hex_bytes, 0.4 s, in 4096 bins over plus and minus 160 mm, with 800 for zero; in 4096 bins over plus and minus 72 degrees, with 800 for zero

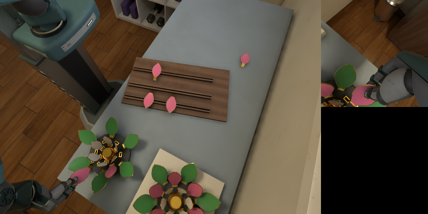R -308 563 -23, 30 80 53, -40 60 -69, 0, tips 15 41 124, 21 55 125, 4 54 125. Base. Camera 710, -4 92 39, 100 4 0

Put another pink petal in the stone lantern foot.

7F989F96880A8017FDFF2800800800800800800800800800800800800
